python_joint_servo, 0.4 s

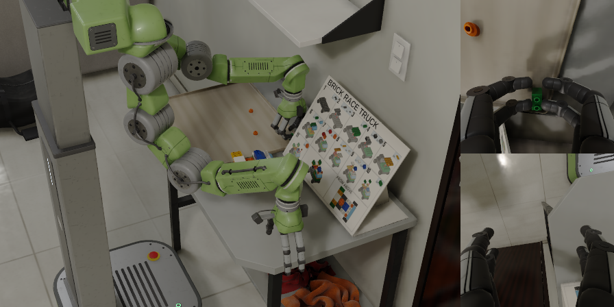R joints 55 -4 39 82 105 165 -33, 311 -530 101, 0 0 -100, 14 99 0, 126, tips 18 -74 147, 18 74 147, -18 74 147, -18 -74 147. L joints -20 40 11 37 146 107 -6, 614 5 19, 0 0 -100, 99 15 0, 12, tips 18 14 131, 18 -14 131, -18 -14 131, -18 14 131. Torso joints 657. Base. Camera -367 -1699 1439, 32 72 -61, 91 -41 0
right.servo_j([0.965, -0.063, 0.689, 1.440, 1.828, 2.882, -0.572])
right.gripper.move(0.126)
right.move_thumb(0.018, -0.074, 0.147)
right.move_index(0.018, 0.074, 0.147)
right.move_middle(-0.018, 0.074, 0.147)
right.move_ring(-0.018, -0.074, 0.147)
left.servo_j([-0.346, 0.696, 0.197, 0.650, 2.547, 1.867, -0.102])
left.gripper.move(0.012)
left.move_thumb(0.018, 0.014, 0.131)
left.move_index(0.018, -0.014, 0.131)
left.move_middle(-0.018, -0.014, 0.131)
left.move_ring(-0.018, 0.014, 0.131)
torso.move(0.657)
base.move(0.000, 0.000, 0.000)

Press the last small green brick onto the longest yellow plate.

right.servo_j([0.965, -0.062, 0.688, 1.439, 1.828, 2.882, -0.571])
left.servo_j([-0.346, 0.696, 0.195, 0.649, 2.548, 1.866, -0.101])
left.gripper.move(0.000)
left.move_thumb(0.018, 0.008, 0.130)
left.move_index(0.018, -0.007, 0.130)
left.move_middle(-0.018, -0.013, 0.130)
left.move_ring(-0.018, 0.013, 0.131)
